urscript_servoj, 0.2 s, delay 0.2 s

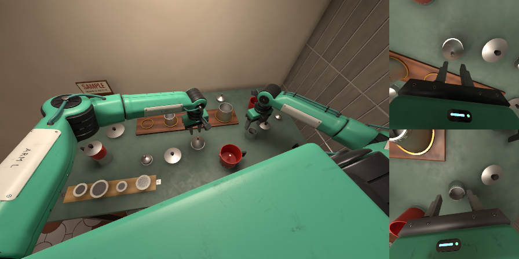R joints 3 66 -16 110 63 -86 24, 445 -478 88, 1 0 -100, 1 -100 0, 63. L joints 80 -8 -105 75 -97 73 -94, 508 -181 105, 0 -1 -100, 0 100 -1, 31. Torso joints 786. Base. Camera 121 -30 715, 53 -20 -82, -36 -93 0
servoj([0.0472, 1.1486, -0.2775, 1.9166, 1.0944, -1.5096, 0.4178]) # right
rq_move(108) # right
servoj([1.3901, -0.1391, -1.8405, 1.3121, -1.6911, 1.2826, -1.6468]) # left
rq_move(184) # left
set_torso([0.786])
set_base([0.000, 0.000, 0.0000])

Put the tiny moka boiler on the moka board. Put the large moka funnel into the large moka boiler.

servoj([-0.0119, 1.1662, -0.2649, 1.9181, 1.0925, -1.4616, 0.4140]) # right
servoj([1.3767, -0.1586, -1.8497, 1.3239, -1.7027, 1.2773, -1.6111]) # left
set_base([0.000, 0.000, -0.0001])
